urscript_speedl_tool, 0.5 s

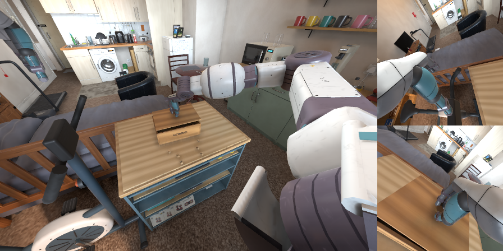R -86 461 679, 0 100 7, -45 -6 89, 17, tips 22 38 153, 34 75 155, 8 74 154. L -490 128 430, 0 100 0, 73 0 -68, 119, tips 22 14 152, 30 -130 154, 6 -130 154. Camera 620, 0 64 77, 100 0 0

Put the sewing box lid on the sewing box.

speedl(in_tool([0.009, -0.008, 0.026, -0.03, -0.01, -0.01]), a=5) # right
rq_move(250) # right
set_thumb([0.000, 0.000, 0.000]) # right
set_index([0.000, 0.000, 0.000]) # right
set_middle([0.000, 0.000, 0.000]) # right
speedl(in_tool([0.000, 0.000, 0.000, 0.00, 0.00, 0.00]), a=5) # left
rq_move(0) # left
set_thumb([0.000, 0.000, 0.000]) # left
set_index([0.000, 0.000, 0.000]) # left
set_middle([0.000, 0.000, 0.000]) # left
